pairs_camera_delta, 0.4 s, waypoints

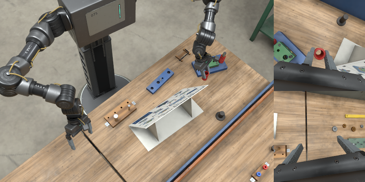R -264 231 1476, 11 79 61, -57 55 -61, 110. L 409 -99 1821, 32 67 66, -63 67 -38, 31. Base. Camera 1679, 1 -48 -88

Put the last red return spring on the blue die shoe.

R: position x=+0 y=+0 z=+0 | L: position x=-13 y=-120 z=+5 rotation rx=+0.3 ry=-3.0 rz=-5.4 grip=-31 | base forward=+0 left=+0 turn_left=+0.0
